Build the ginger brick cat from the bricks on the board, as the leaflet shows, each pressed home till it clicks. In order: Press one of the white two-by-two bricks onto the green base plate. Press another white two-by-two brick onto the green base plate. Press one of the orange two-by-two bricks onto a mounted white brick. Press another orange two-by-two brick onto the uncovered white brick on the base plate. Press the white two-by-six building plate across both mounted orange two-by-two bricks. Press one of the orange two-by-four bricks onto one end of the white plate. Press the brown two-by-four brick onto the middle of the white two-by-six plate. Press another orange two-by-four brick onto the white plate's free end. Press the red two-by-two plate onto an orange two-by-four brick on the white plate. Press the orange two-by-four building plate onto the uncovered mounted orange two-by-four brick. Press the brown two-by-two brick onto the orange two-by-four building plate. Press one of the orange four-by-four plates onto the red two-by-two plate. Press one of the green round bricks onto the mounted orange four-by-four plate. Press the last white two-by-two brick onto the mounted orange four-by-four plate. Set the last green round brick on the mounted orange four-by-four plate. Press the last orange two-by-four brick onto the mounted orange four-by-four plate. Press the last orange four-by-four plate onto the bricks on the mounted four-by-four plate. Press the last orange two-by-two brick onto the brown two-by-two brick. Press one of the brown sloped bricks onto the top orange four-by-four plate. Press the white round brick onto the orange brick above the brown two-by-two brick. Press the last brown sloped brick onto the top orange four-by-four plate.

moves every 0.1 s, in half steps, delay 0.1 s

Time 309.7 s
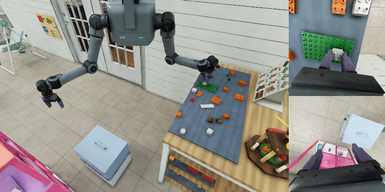C545 R320715439500600500600500492094e387661499 L627705492501600500424500565031e557666535

L497508499
L498510501
L496514501
L496518501
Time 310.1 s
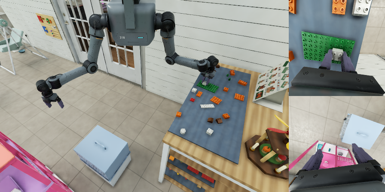C545 R320715439500600500600500492094e387661499 L627705492500600500424500565031e557666535

L494520502
L494524502
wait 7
L496512501
L498502501
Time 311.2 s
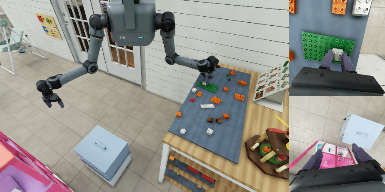C545 R320715439500600500600500492094e387661499 L627705492501600500424500565031e557666535

L498494501
L498488501
L500488500
R500500500
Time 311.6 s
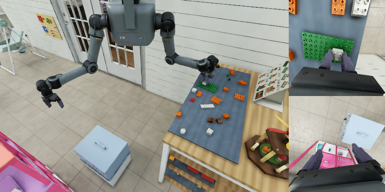C545 R320715439500600500600500492094e387661499 L627703492500600500424500565031e557666536

hold
hold
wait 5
L500506500
L500512500500498500500
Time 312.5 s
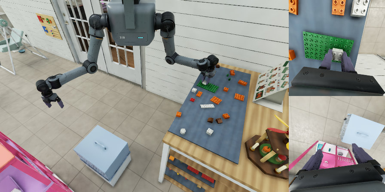C545 R320715439500600500600500492094e387661499 L627703492500600500424500565031e557666536

L500512500
L500508500
L503504501
hold
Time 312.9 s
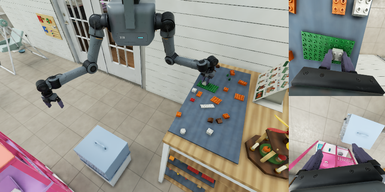C545 R320715439500600500600500492094e387661499 L627705492500600500424500564031e557666535

L503502503
L501502504
L497502503
L496502500
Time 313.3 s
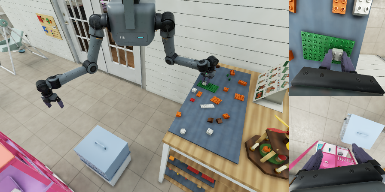C545 R320715439500600500600500492094e387661499 L627705492500600500424500564031e556666535

L495502498
L497502497
L499502496
L500502496
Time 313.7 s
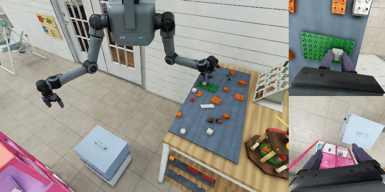C545 R320715439500600500600500492094e387661499 L627705492501600500423500564031e556666535

hold
L503502497
L504504499
L503504501
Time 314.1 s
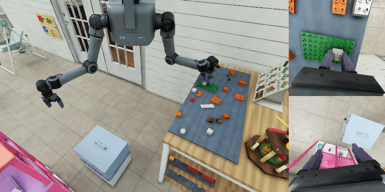C545 R320715439500600500600500492094e387661499 L627705492500600500423500564031e557666535

L501504502
L498506501
L498510501
L496514501
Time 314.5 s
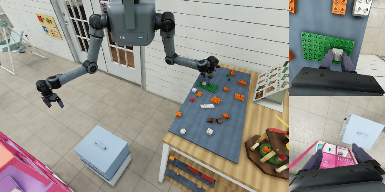C545 R320715439500600500600500492094e387661499 L627705492500600500424500564031e556666535

L496516501
L496516501
hold
hold
L498508501
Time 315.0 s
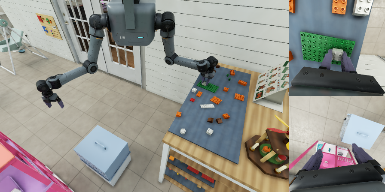C545 R320715439500600500600500492094e387661499 L627706492501600500424501564031e556667534

L500502500501500502513
L500500500
hold
hold
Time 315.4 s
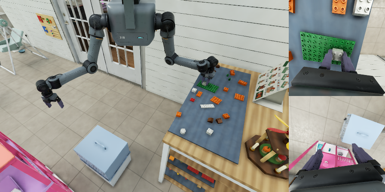C545 R320715439500600500600500492094e387661499 L627706492500600500424500564031e556667534

hold
hold
L502496499
L500482500
